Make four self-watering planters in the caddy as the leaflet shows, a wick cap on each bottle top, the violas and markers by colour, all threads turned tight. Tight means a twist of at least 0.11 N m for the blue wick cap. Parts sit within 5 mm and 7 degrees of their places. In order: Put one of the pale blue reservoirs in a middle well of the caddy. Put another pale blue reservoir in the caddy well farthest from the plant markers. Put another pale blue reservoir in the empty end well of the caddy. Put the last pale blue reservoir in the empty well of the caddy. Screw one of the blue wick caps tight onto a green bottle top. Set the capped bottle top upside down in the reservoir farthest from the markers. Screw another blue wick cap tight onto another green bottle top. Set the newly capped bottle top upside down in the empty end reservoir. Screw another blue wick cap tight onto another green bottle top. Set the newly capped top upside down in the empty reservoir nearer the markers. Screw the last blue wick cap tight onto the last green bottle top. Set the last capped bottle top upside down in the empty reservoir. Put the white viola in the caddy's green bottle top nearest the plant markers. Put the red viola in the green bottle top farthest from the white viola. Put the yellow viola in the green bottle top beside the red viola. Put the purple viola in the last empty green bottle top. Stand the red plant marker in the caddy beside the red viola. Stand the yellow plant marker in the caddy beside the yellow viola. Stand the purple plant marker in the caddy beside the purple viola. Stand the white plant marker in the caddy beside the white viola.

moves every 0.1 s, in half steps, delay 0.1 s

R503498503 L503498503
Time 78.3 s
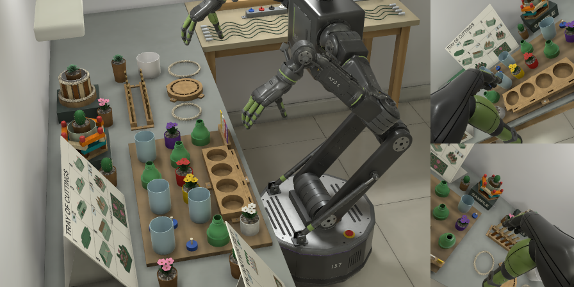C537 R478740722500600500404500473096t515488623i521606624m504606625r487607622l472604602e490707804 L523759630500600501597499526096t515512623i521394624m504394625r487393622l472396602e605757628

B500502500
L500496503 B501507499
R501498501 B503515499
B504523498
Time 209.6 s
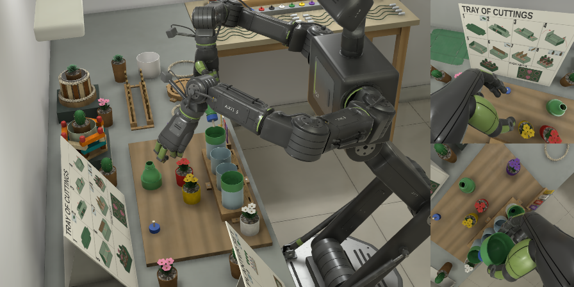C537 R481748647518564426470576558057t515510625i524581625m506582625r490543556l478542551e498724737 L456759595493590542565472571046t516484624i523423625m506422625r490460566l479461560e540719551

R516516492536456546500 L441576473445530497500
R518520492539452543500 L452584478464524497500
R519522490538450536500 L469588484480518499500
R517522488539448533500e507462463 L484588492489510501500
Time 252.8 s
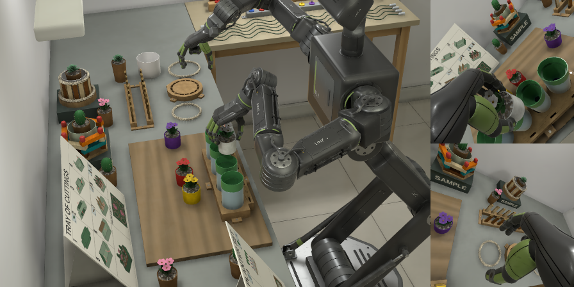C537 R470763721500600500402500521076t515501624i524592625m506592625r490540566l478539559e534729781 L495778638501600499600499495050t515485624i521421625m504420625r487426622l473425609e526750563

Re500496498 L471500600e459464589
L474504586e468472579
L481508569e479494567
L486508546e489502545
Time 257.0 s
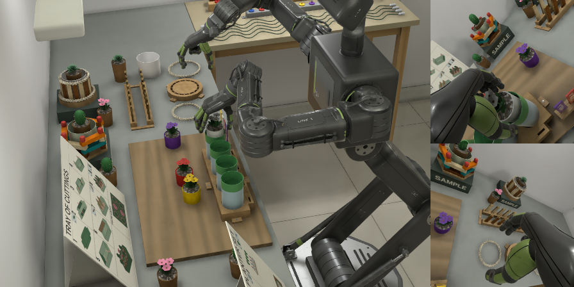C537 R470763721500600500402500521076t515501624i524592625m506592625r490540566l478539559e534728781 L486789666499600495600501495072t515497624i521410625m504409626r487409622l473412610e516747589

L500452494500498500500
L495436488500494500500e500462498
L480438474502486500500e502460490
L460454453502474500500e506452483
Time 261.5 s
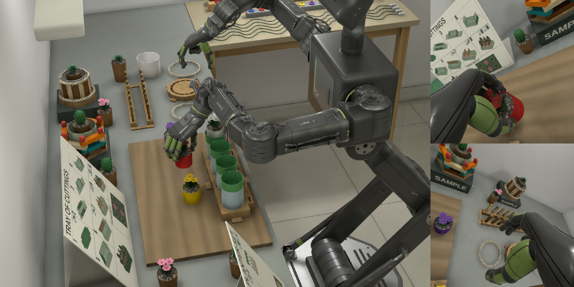C537 R470763721500600500402500521076t515501624i524592625m506592625r490540566l478539559e534729781 L461792641499600501589500546049t515485624i521422626m504420625r488426622l473409609e517744582

L539436467
L561464447
L574484436e533492428
L581494432e542476424
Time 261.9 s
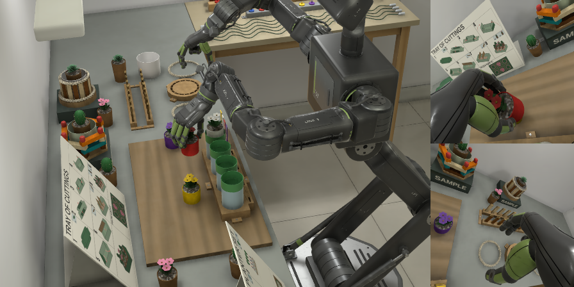C537 R470763721500600500402500521076t515501624i524592625m506592625r490540566l478539559e534729781 L469779634500600500589500546049t515485624i521422626m504420625r488426622l473409609e521739574

L584500428e551474418
L586500429e559474420
L581502432e561476429
L571508439e556490440
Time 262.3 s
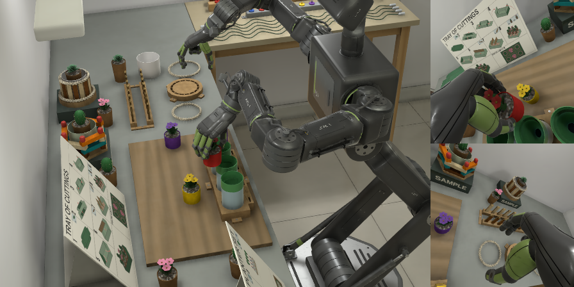C537 R470764721500600500402500521076t515501624i524592625m506592625r490540566l478539559e534729781 L486778619499600500589501545049t515485624i521422626m504420625r488426622l473409609e531734556

L555512454
L536516470
L518510484
hold
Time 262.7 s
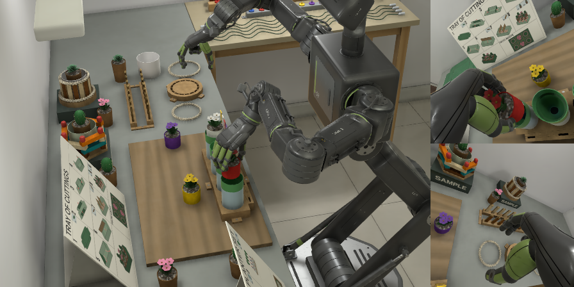C537 R470763720500600500402500521076t515501624i524592625m506592625r490540566l478539559e534729781 L498781608499600500589500546049t515485624i521422626m504420625r488426622l473409609e541733545

hold
hold
hold
L500500498498500500500
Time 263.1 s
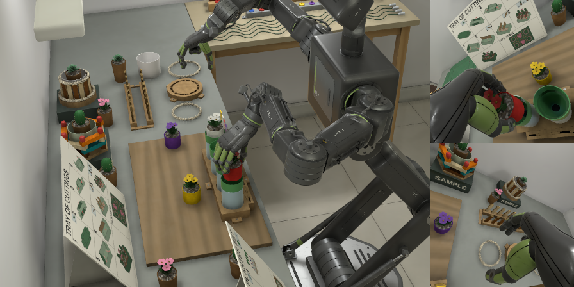C537 R470764721500600500402500521076t515501624i524592625m506592625r490540566l478539559e534729781 L499781608500600500589500546049t515485624i521422626m504420625r488426622l473409609e542734545

L500504498496500499500
L500508500
L500510500t501491499i499505499
L500510498
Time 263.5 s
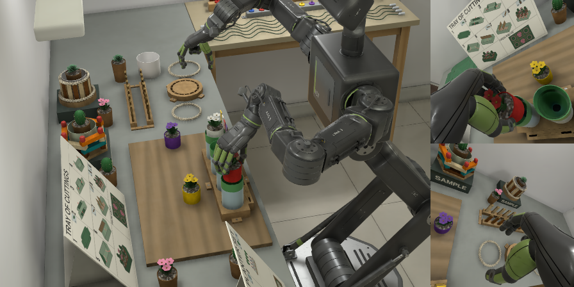C537 R470763721500600500402500521076t515501624i524592625m506592625r490540566l478539559e534729781 L498783608500600498589500546049t515485624i521422626m504420625r488426622l473409609e541734546

L502508499
L502508499
L502508499
L502508499
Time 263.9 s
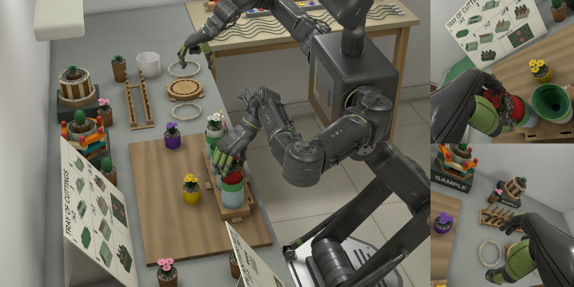C537 R470763721500600500402500521076t515501624i524592625m506592625r490540566l478539559e534729781 L498785608500600498589500546049t515485624i520422625m504420625r488426622l473409609e541736546

L502508499
L502508499
L502508499
L502508499
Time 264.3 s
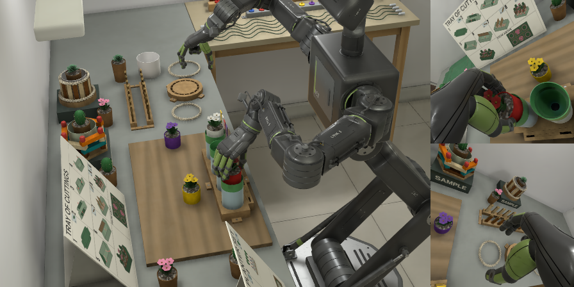C537 R470763721500600500402500521076t515501624i524592625m506592625r490540566l478539559e534729781 L498787608500600498589500546049t515485624i520422625m504420625r488426622l473409609e541737545

L502508499
L502506499
hold
hold
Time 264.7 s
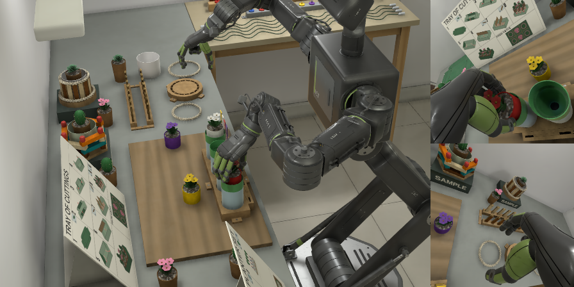C537 R470763721500600500402500521076t515501624i524592625m506592625r490540566l478539559e534729781 L498789608500600498589500546049t515485624i520422625m504420625r488426622l473409609e541738545

hold
L502498499t500496500i500502500m500502500
Lt500501500i500501500m500501500
Lt500502500i500498500m500498500r500498500l500498499
Lt500504500i500496500m500495500r500495500l500496498
Lt500510500i500489500m500489500r500485500l500492497
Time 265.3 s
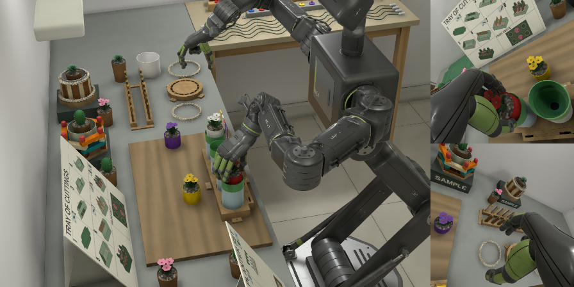C537 R470763721500600500402500521076t515501624i524592625m506592625r490540566l478539559e534729781 L498789608500600498589500546052t515487624i520421625m504420626r488426622l473409609e541738545

Lt500510500i500490500r500485500l499493497
Lt500507500m500494500r500488500l499496499
Ll500502501
L502490499
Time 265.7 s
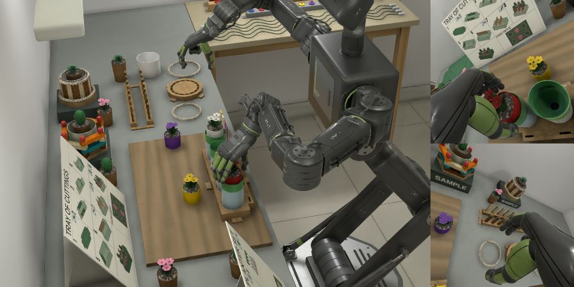C537 R470763721500600500402500521076t515501624i524592625m506592625r490540566l478539559e534729781 L498789608500600498589500546071t515496624i520410625m504410626r488411622l473405607e541738545

L502476499
L498458500
L491442504e496466509
L475440510500504500500e489464518
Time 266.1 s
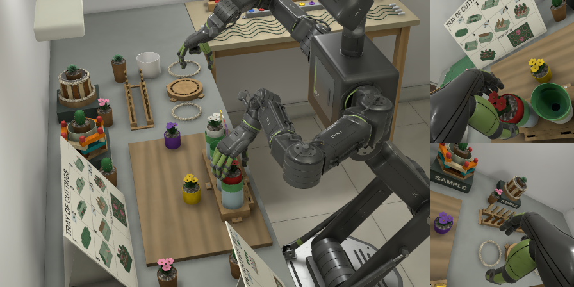C537 R470763721500600500402500521076t515501624i524592625m506592625r490540566l478539559e534729781 L498784608500600498589500546073t515497624i520410625m504409626r488409622l473407608e541736546

L454450517500506500500e482472522
L436476525500508500500e472486528
L425506529501510502500
L425538529501510502500
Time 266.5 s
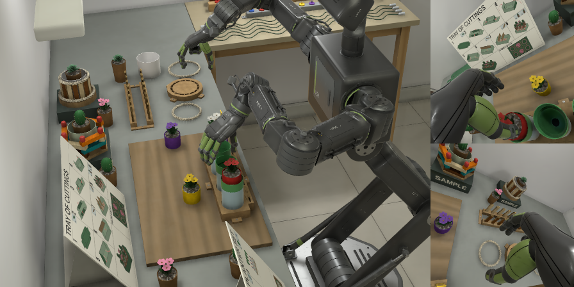C537 R470763721500600500402500521076t515501624i524592625m506592625r490540566l478539559e534729781 L488775612501600498591500542073t515497624i520410625m504409626r488409622l473407608e537730550

L430562524501508502500
L441574520501506502500
L455576515500506502500
L468566511
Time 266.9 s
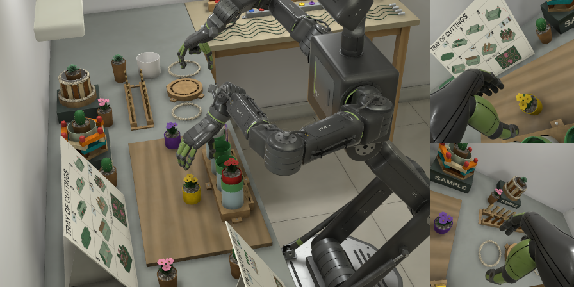C537 R470764721500600500402500521076t515501624i524592625m506592625r490540566l478539559e534729781 L472786618500600499593500536073t515497624i520410625m504409626r488409622l473407608e530737557

L484548506501502502500
L493528502502502500500e498512501
Le500500502
L502500499
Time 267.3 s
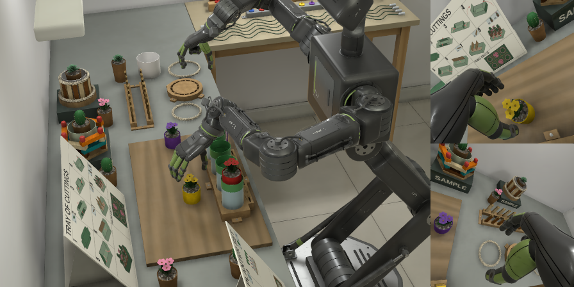C537 R470764721500600500402500521076t515501624i524592625m506592625r490540566l478539559e534729781 L467798620500600500594500534073t515497624i520410625m504409626r488409622l473407608e528743560

hold
hold
L502512499t500497500i500501500m500501500r500503500l500503501
L504526501t500493500i500504500m500502499
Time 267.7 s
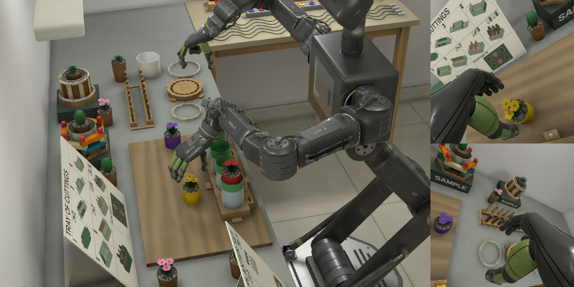C537 R470763721500600500402500521076t515501624i524592625m506592625r490540566l478539559e534729781 L467798620500600500594500534073t515497624i520410625m504409626r488409622l473407608e528743560

L504542501t500498500i500501500m500501500
L502552500t500494500i500504500m500502500
L502552499t500501500i501500500m500502500
L502542499
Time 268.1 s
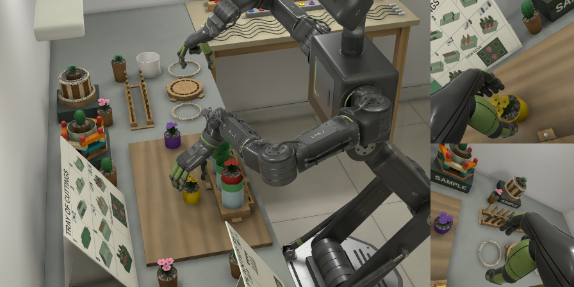C537 R470763721500600500402500521076t515501624i524592625m506592625r490540566l478539559e534729781 L467807621500600500594500534066t515493625i520412625m504411625r488412622l473410609e527748561

L502528499e500510502
L502516499
hold
hold
